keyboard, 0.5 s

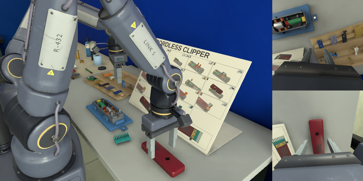R 63 428 490, 0 100 0, -83 0 -55, 68. L -92 375 896, 0 100 0, -30 0 95, 42. Base. Camera 469, -1 44 90, 100 3 0

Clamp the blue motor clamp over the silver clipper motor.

L> d13 f26 w86 e9
